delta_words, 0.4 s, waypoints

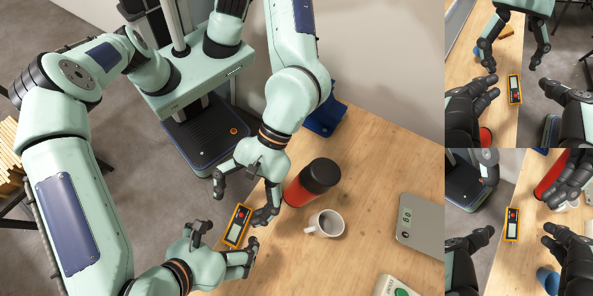R -20 532 14, 42 84 35, 87 -25 -43, 96, tips 0 -60 177, 15 58 179, -15 58 179. L 10 487 84, -35 77 -53, -87 -6 50, 79, tips 0 51 177, 15 -50 178, -15 -51 179. Camera 1487, -5 90 43, 100 6 0

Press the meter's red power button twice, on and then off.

done
